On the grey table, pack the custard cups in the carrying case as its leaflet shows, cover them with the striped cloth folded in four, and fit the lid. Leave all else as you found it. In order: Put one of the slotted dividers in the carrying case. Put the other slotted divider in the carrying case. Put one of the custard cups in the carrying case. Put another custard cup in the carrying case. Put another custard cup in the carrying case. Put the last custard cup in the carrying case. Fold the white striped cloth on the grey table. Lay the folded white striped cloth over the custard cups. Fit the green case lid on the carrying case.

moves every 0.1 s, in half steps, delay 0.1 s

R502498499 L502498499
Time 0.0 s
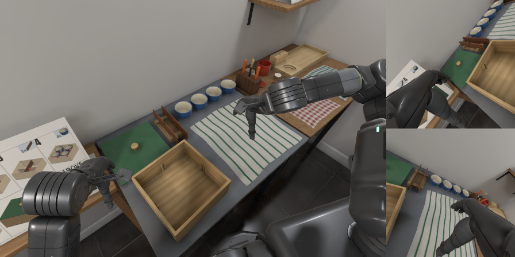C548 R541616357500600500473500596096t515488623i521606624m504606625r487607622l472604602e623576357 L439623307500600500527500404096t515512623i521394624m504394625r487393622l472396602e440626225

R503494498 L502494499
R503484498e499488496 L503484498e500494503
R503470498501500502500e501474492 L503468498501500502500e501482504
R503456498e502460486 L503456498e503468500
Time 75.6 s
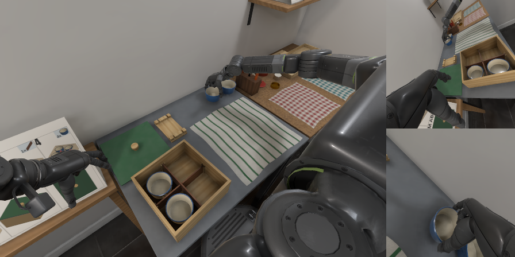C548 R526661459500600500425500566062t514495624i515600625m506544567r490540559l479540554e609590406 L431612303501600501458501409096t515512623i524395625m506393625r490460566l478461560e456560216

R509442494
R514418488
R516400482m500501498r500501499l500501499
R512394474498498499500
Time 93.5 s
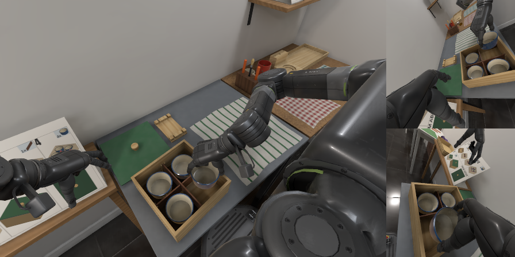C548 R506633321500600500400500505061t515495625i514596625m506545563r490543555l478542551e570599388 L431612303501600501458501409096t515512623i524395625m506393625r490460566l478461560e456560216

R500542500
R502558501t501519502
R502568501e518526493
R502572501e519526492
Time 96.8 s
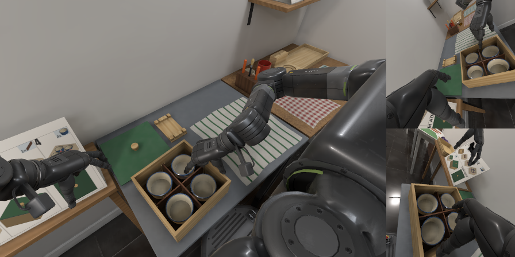C548 R506632321500600500400500505072t515488623i518605624m506544587r490540566l479539559e569598388 L431612302501600501458501409096t515512623i524395625m506393625r490460566l478461560e456560216

Rm500553529
Rm502539508
Rm502519500
hold
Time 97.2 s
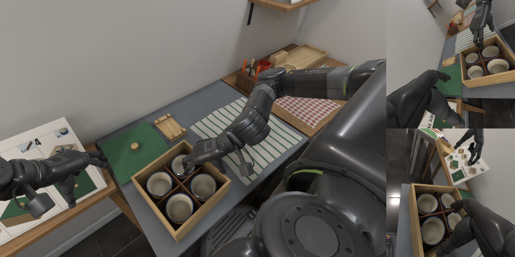C548 R506632321500600500400500505096t515488623i524606624m505601626r490540566l479539559e569598388 L431612302501600501458501409096t515512623i524395625m506393625r490460566l478461560e456560216

R505498504t500503501i500493501m500496500 Lt500498501i500503501m500503500
R512498517500502500500t500508501i500487501m500488500 Lt500492501i500509501m500509500
R523498535500504500500t500511501i500485501m500488500 Lt500489501i500512500m500513500
R529498557500508500500t500512500i500487500m500488500 Lt500486501i500510500m500513500
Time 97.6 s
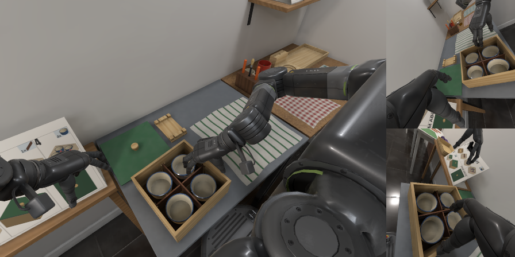C548 R507632323500600500400500505089t515493624i524596625m506597625r490540566l479539559e570598389 L431612302501600501458501409094t515509624i524402626m506399625r490460566l478461560e456560216

R533498575500512500500t500512500i500487500m500488500 L505498504i500509499m500512500
R535496587500516500500t500513500i500489500m500488500e570484543 L519500512499496502500i500512500m500512500
R538496589500516500500t500512500i500495500m500495500e577478543 L535504524499492502500t500497498i500512500m500512500
R542496594500516500500t500505500i500497500m500495500e589476542 L555510537500486500500t500493499i500505500m500505500
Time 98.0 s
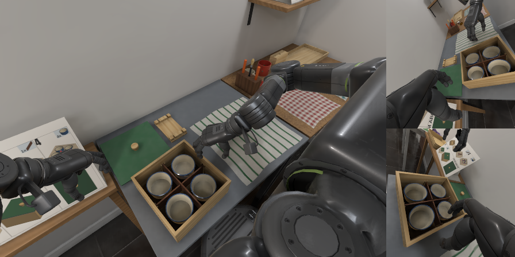C548 R514632338500600500401500514059t515508624i524581625m506583625r490540566l479539559e583597397 L433612304500600500460500408066t515496625i524415625m506415625r490460566l478461560e456560216

R548498602500518500500t500504500e599476538 L574514548500482500500
R553498605500518500500i500498500m500498500e609472532 L589516557500476500500t500496500i500503500m500502500l501500499
R556498605500518500500t501509500i500495500m500496500r500500498l500500499e610470523 L595516564500472500500i500502500m500502500l501500500
R558496602502518501500t500501500i500499500m500499500r500500501l500500501e609466515 L595516564500470500500t500499500i500501500m500501500
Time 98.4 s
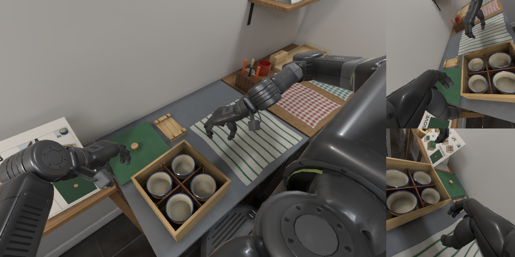C548 R525631361500600500404500528050t515514624i524579625m506580625r490540565l479539559e609590406 L450616316500600500476500403055t515490624i524421625m506420625r490460566l479461559e455561218

R561498599500518500500i500501500r500500501 L593516563500468500500t500492500i500502500m500502500r500500499l500500499
R563498595500516500500t500497500 L593516563500466500500t500498500i501500500m500501500r499500500l500500501
R570498593500516500500 L595518564500466500500t500497500i500502500m500502500l500500501
R578498589501516498500 L593518565500464500500i500499500m500499500r500500501l500500501
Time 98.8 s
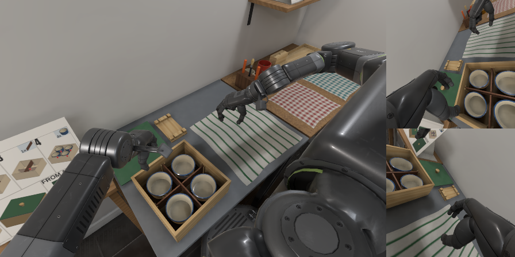C548 R536631379500600500407500538050t515514624i524579625m506579625r490540566l478539560e626584407 L467619327500600499495499400049t515486624i524421625m506421625r490460566l479461559e452563225

R583498585501518498500 L593518565500464500500m500499500
R585498579500518500500 L593516565503464500500
R588498576500516500500 L592516564502464501500e490542640
R591496571500516500500 L592516564502464501500e504544654
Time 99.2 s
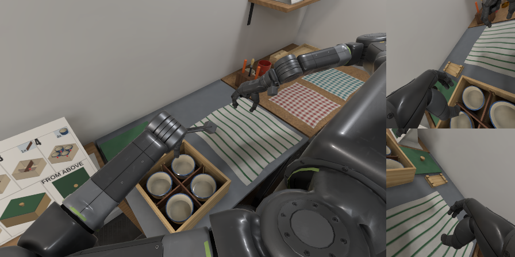C548 R552631396500600500413500549050t515514624i524579625m506579625r490540566l478539560e649575402 L486623340500600499519499402050t515486624i524421625m506420625r490460566l479461560e446570247

R594496568500516500500 L592516564500466500500e522546660
R595498564500518500500 L591520561500468500500e539548655
R595498560500518500500 L591522561500470500500e554544648
R592506547500516500500 L588532559500474500500
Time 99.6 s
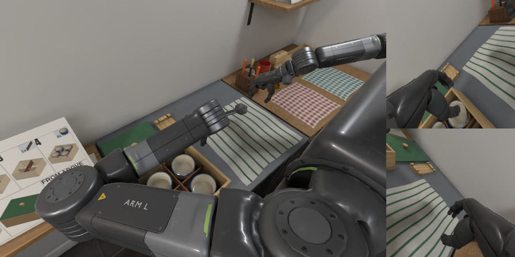C548 R572631410500600500419500559050t515514624i524579625m506579625r490540566l478539560e666564391 L504627353500600499541499409050t515486624i524421625m506420625r490460566l479461560e450579278

R585520537501512498500 L582544554500478500500
R572548527501508498500 L571566546500486500500
R558572523500506500500 L555582537e558548549
R542590517 L538592526e545546527
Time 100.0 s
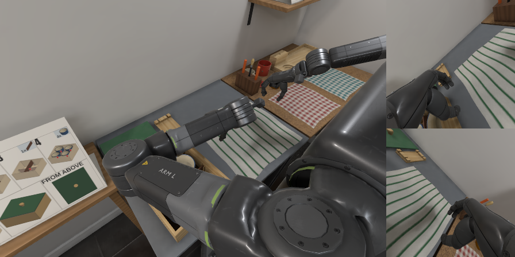C548 R588637417500600500424500565050t515514624i524579625m506579625r490540566l478539560e675556382 L520638364500600499553499415050t515486624i524421625m506420625r490460566l479461560e464589300

R528592513 L524588518e534542511
R514574508 L513572510e525534504
R508550506 L508550506
R503524502 L503524502
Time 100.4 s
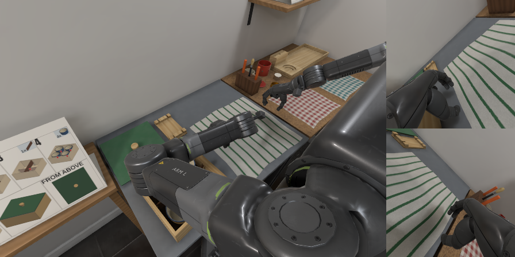C548 R594655421500600500424500565050t515514624i524579625m506579625r490540566l478539560e672560385 L525655368500600499553499415050t515486624i524421625m506420625r490460566l479461560e472598304

R501508498 L501508498
hold
hold
hold
hold
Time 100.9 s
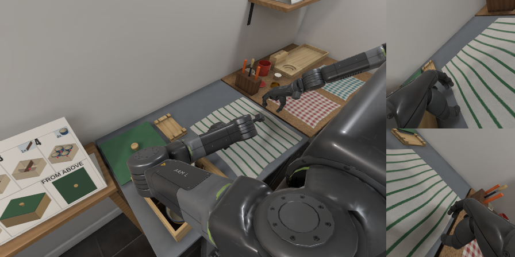C548 R594657421500600500424500565050t515514624i524579625m506579625r490540566l478539560e672560386 L526657368500600499553499415050t515486624i524421625m506420625r490460566l479461560e472599304

hold
R496498499 L496498499
hold
hold
R498496499
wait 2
R500518497 L498518496
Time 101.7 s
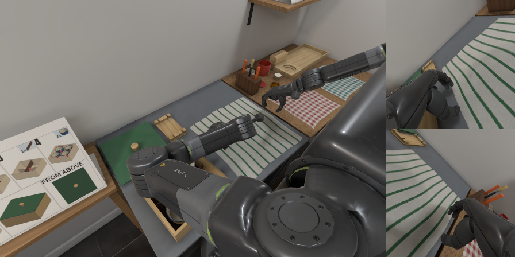C548 R594656421500600500424500565050t515514624i524579625m506579625r490540566l478539560e672561386 L525656368500600499553499415050t515486624i524421625m506420625r490460566l479461560e472599303

R500538497 L498538496503498500500
R498548496 L498548496
R498544496 L497546498
R500536497 L498536499e508512499
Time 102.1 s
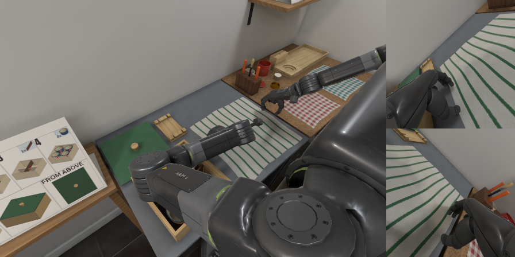C548 R594663420500600500424500565050t515514624i524579625m506579625r490540566l478539560e670564388 L525663368500600500554500416050t515486624i524421625m506420625r490460566l479461560e473602302

R500526497 L500528497e507508500
R498514499 L500514497
hold
L498504499
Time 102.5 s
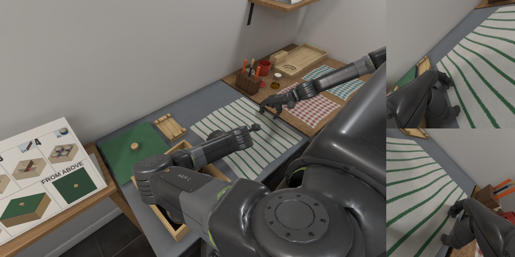C548 R594668420500600500424500565050t515514624i524579625m506579625r490540566l478539560e668567389 L525668368500600500554500416050t515485624i524421625m506420625r490460566l479461560e475604301

hold
Lt500501500
R501502498t500506500i500495500m500496500 L500504497t500495500i500505500m500505500
R502502497 L501504496
R504502495i500495500m500496500 L503504492i500505500
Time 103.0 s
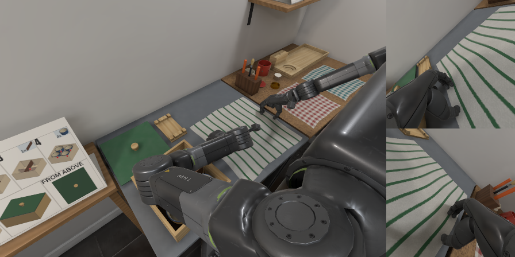C548 R594668420500600500424500565047t515515624i524577625m506578625r490540566l478539560e668567389 L525668368500600500554500416048t515485624i524422625m506422625r490460566l479461560e475604301

R505502494t500505500i500495500m500496500 L502504491t501496500i500505500m500504500
R505502494i500495500m500496500 L502504491t501496500i500505500m500504500
R505502496t501504500i500495500 L502504491t501496500i500505500m500504500
R505502496t501504500i500495500m500496501 L502504491i500505500m500504500
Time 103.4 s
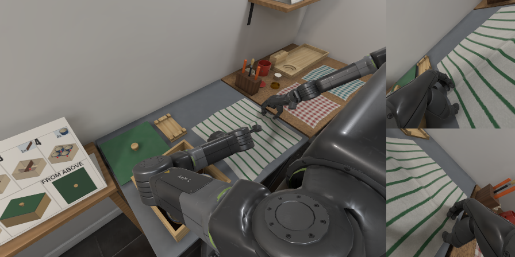C548 R595668419500600500424500565037t514521624i524572625m506573625r490540566l478539560e669566389 L526668367500600501554501416037t515480624i524428626m506428625r490460566l479461560e475605301

R506502495501500498500i500495500m500496501 L502504491t500497500i500506500m500504500
R506502495t500504500i500495500m500496500 L502504491t500497501i500506500m500504501
R506502495t500504500i500494500m500495500 L503504490t500497500i499506499m500504500
R506502495i500494500m500495500 L503504490t501496500i499506499m500505500
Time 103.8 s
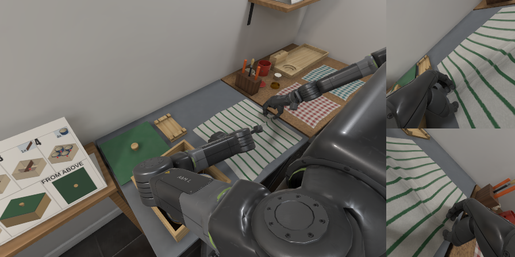C548 R596668418500600501424500565028t515525624i524567626m506568625r490540566l478539560e669566388 L527668366500600501554501416028t514475624i524433626m506432625r490460566l479461560e475605301

R508502493t500503500i500494499 L503504490t501496500i499506500m500505500
R508502493t500503500i499494499m500495500 L502504491m500504500
R506502495t500503500i499494500m500495500 L502504491t500498500i500504500m500504500
R508502496t500503500 L500504490t500497500i500506500m500505500
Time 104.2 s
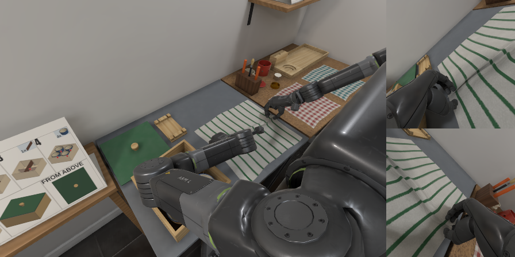C548 R597668417500600500424500565017t515530624i524561625m506563625r490540566l478539560e670565388 L527668365500600501554501416017t515470624i524438626m506438625r490460566l479461560e475605300

R508502496i500496500m500495500 L501504488t500497500
R509502494t500503501i500494500m500495500 L501504488i500506499m500505500
R508502493t500503500i500493499m500495500 L501504488t500497500i500507499m500505500
R506502495t500504500i500493499m500495500 Lt500496500i499507499m500505500
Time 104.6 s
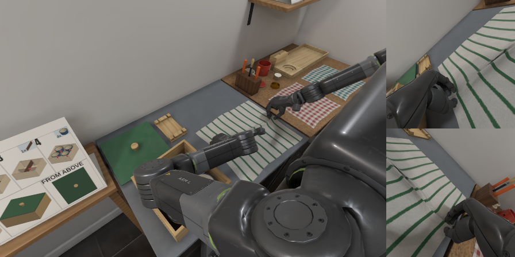C548 R598668416500600500424499565009t515532624i524557626m506557625r490540566l478539560e670565388 L528668363500600501554501416010t515467624i524442626m506443625r490460566l479461560e475606300

Rt500505500i499493499m500495500 Li499506500m500505500
Ri499494499m500495500 Lt500496500i499507499m500505500
Rt500505500i499495499m500496500 Lt500495500i499507498m500506499
Rt500504499m500498499 Lt499494500i499507498m500507499
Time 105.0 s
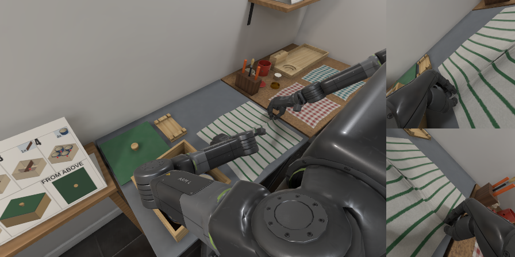C548 R598668416500600501424500565003t515534625i524551626m507554626r490540566l478539560e670564387 L528668363500600501554501416004t516467625i525447626m506447626r490460566l479461560e475606300

R503504500500500500500t501518494i497491497m499491496r500500498l501500499 Lt500489497i498507498m499506497r500500499l500500499
Rt503532486i495484493m498484491r500500497l501500497 Lt502473489i495514494m498513492r500500497l500500497
R503496500t505541477i493479489m498480487 L499500494t504459479i492521490m497520487l501500497
R502482501m498481488r500500497l501500497 L496486495t505458477i492523489m499521487r500500497
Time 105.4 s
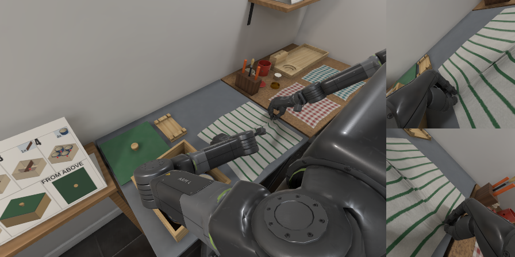C548 R599668416499600500424499565000t515537625i522550626m507551625r490540564l479539558e670564387 L529668363500600501554501416000t516464625i524449626m503451625r490460565l478461558e475606300

R500464503r500500497l501500497 L496470495m501517490r500500497l501499497e493482510
R500446503 L495452496t504461478r500500497
R502446501r500500497l500500498 L495448496t504460478r500500497
R502454501r500501497l500500498 L495456496m498516489r500500497l500500498
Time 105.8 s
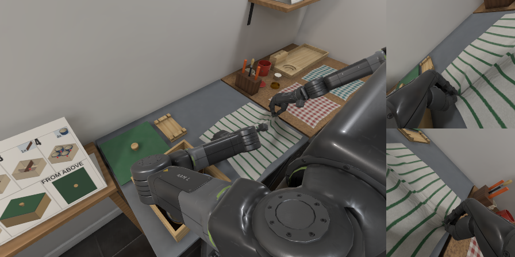C548 R598661416500600500424500565000t515538624i524549625m506550624r490540561l479539555e672561385 L529661363500600501554500416000t517462624i525450626m506455624r490460561l479460555e474603301

R502470501l500500498 L495472496l500500498
Rr500501497l500501498 Lr500499497
Ll500499498
Rr500501498l500501499
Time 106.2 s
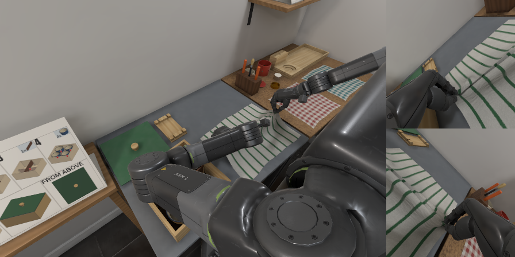C548 R598657416500600500424500565000t515538624i524549625m506550624r490541558l479540553e674557383 L529657363500600501554500416000t517462624i525450626m506455624r490459558l479460553e473601302

R502496501l500501499 Lr499499499
R499494504r500501499 L493496500r499499499l500499499
R489484514r499501499l500501499 L484488511
R476474529 L471476526r500499499
R459460547r500501499 L453462542r500499499e482462511
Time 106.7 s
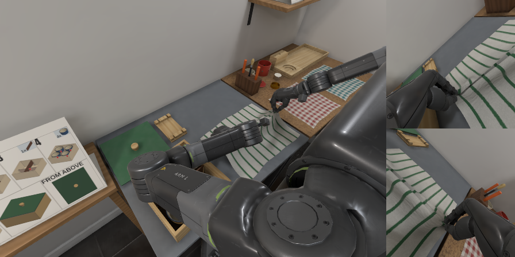C548 R597655417499600500424500565000t515538624i524549625m506550624r490542556l478541551e674558384 L527655364500600501554500416000t517462624i525450626m506455624r490458557l478458551e472600302

R447450560 L441450555
R439442567r500501500 L433442565
R438440569 L432442564
R437438567t506538479 L432442564499500502500r500499500e485450514
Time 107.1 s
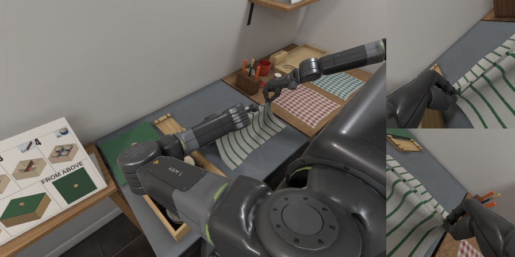C548 R588647427500600500424500565000t515539624i524549625m506550624r490543556l478541551e671561387 L518647374500600500554500416000t517462624i525450626m506455624r490457556l478458551e468593303

R438440566e457524537 L432442564
R439438567501502498500 L433438565
R439438567 L433440565
R438438566 L432440564
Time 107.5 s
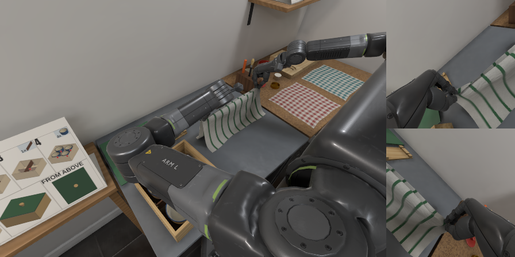C548 R575636441500600500424500565000t515539624i524549625m506550624r490543556l478541551e663566394 L505636388500600500554500416000t517462624i525450626m506455624r490457556l478458551e466584306

R439440564 L434442561
R445448559 L439448557
R455462549 L449464547e509470522
R472492531 L465494526
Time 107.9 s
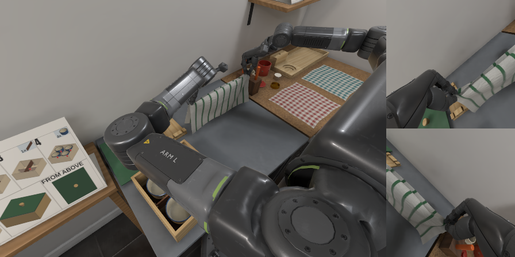C548 R563625454500600500425500566000t515539624i524549625m506550624r490543556l478541551e651570402 L493625401500600500554500416000t517462624i525450626m506455624r490457556l478458551e467577310

R487522510 L482522507
R507550488 L502552484
R523564472 L516566469
R534566458e533502483 L528570456
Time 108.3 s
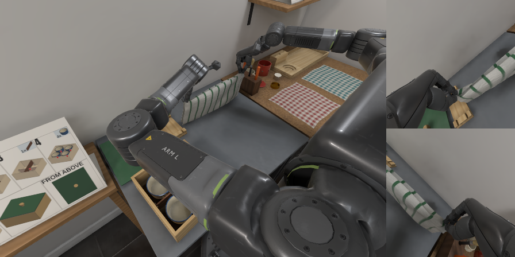C548 R559629457500600500425500566000t515539624i524549625m506550624r490543556l478541551e646573403 L489629404500600500554500416000t517462624i525450626m506455624r490457556l478458551e468578311

R541562449 L535564447
R546554442 L540554437
R548548436 L543548433e494528475
R551542433 L547544431
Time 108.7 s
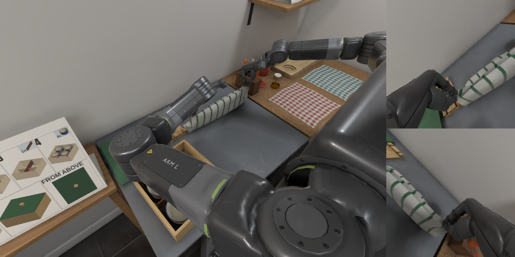C548 R567643446500600500425500566000t515539624i524549625m506550624r490543556l478541551e656573398 L498644393500600500554500416000t517462624i525450626m506455624r490457556l478458551e467588305

R552540434 L547542431
R553540433 L547542431
R553538433 L546540429
R552534434 L546534429e503528482
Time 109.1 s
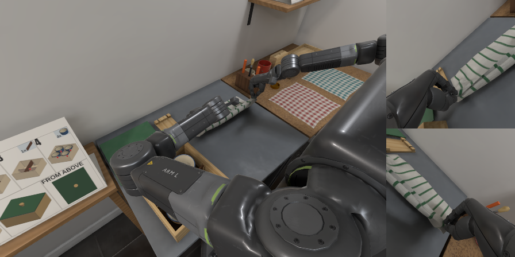C548 R576651435500600501425500566000t515539624i524549625m506550624r490543556l478541551e662570394 L506651382500600500554500416000t517462624i525450626m506455624r490457556l478458551e467593301

R551528436 L546530432e505524486
R550526437 L545528434
R550524437 L545526434
R551524436 L545526434
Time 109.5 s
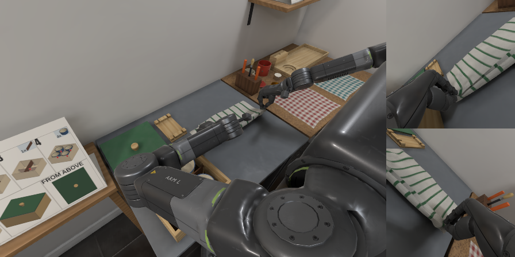C548 R586658422500600501425499566000t515539624i524549625m506550624r490543556l478541551e668566389 L516658369500600500554500416000t517462624i525450626m506455624r490457556l478458551e468599297

R550522437 L542524434e514528488
R545522444 L540522440
R539516452 L533518450
R532512461 L527514458
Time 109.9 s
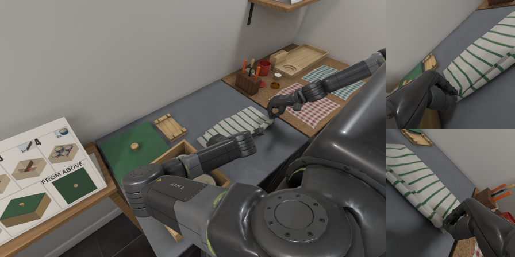C548 R595663409500600500425500566000t515539624i524549625m506550624r490543556l478541551e672562386 L525663356500600500554500416000t517462624i525450626m506455624r490457556l478458551e471605294

R526508469 L521510466
R515504484 L510506480
L502502491
hold
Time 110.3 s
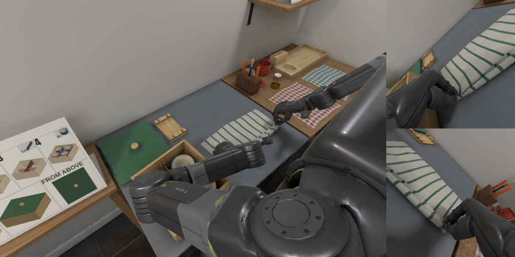C548 R600665403500600500425500566000t515539624i524549625m506550624r490543556l478541551e673560385 L530665350500600500554500416000t517462624i525450626m506455624r490457556l478458551e473609293

hold
R502498501t506537480i493481490m499484490 Lt503462480i491521490m498515490
Rt503521491i498495497m500497496r500499502l500499501 Lt501478490i496507497m500501497r500501502l500501501
Rt501490500i502519501m501519501r500497504l501499503 L497498498499502502500t499508499i500485501m501476502r500502506l501502506
Rt500470501i501532501m501532501r500497510l501498507 Lt498529500i500467500m500463502l500501506
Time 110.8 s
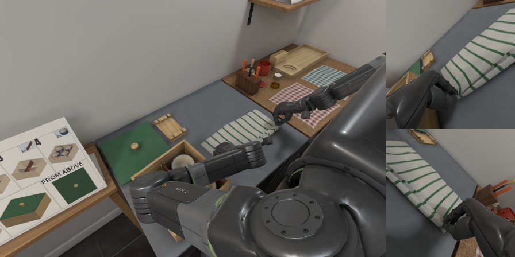C548 R600665403500600500425500566000t515540624i525550625m506551624r490542557l478541551e673560385 L530665350500600500554500416000t517461624i525448626m506453624r490457557l478459551e473609293

Rt500464501i499531500m500530501 Lt497535500i500469499m499468500l500501504
Rt499474500i499523499m500522500 Lt498527501i499480499m499478499r500500502l500500502
Rt500491499i498510499m500509500l500500502 Lt499510500i498491499m500491499r500500502l500500502
Rm500503500l500500502 Lt500501500m500497500
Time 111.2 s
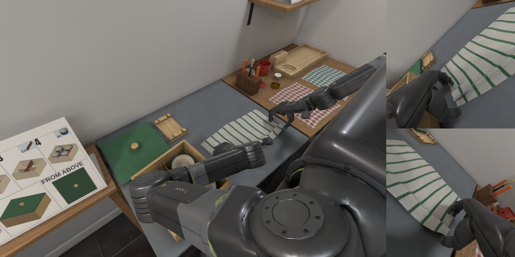C548 R600665403500600500425500566061t515508624i524583626m506584625r490540566l479539558e673560385 L530665350499600500553500415060t515492624i525418626m506416625r490459562l478460557e473609293

Lr500500502
Lr500500502l501500501
R497494500 L498494499
R498478499 L498476499r500501501l501501501e496488509
R497458498 L498458503r500501501e494482515
